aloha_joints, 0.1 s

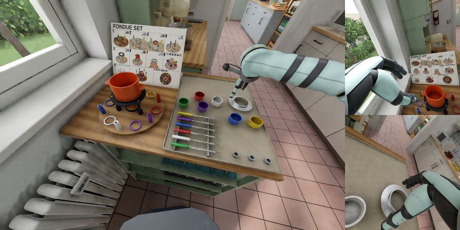R joints 95 79 -77 100 96 -105 130, 594 -364 95, 3 3 -100, 62 -79 -1, 81, tips 13 -10 103, 18 88 105, 3 89 105. L joints 134 90 -46 109 141 -124 127, 396 224 486, 36 -42 -83, -92 -33 -23, 45, tips 12 -10 104, 20 -67 105, 6 -68 105. Torso joints 165. Base. Head -6 36. Camera 198 -10 424, 64 -9 -76, -11 -99 3
[2.336, 1.565, -0.798, 1.910, 2.457, -2.165, 2.213, 0.55, 0.012, -0.010, 0.104, 0.020, -0.067, 0.105, 0.006, -0.068, 0.105, 1.657, 1.384, -1.344, 1.746, 1.680, -1.825, 2.267, 1.00, 0.013, -0.010, 0.103, 0.018, 0.088, 0.105, 0.003, 0.089, 0.105, 0.165, 0.000, 0.000, 0.000, -0.111, 0.634]

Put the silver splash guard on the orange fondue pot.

[2.338, 1.564, -0.798, 1.908, 2.461, -2.167, 2.211, 0.56, 0.012, -0.010, 0.104, 0.020, -0.067, 0.105, 0.006, -0.068, 0.105, 1.591, 1.406, -1.352, 1.680, 1.621, -1.766, 2.209, 1.00, 0.013, -0.010, 0.103, 0.018, 0.088, 0.105, 0.003, 0.089, 0.105, 0.165, 0.000, 0.000, 0.000, -0.111, 0.634]
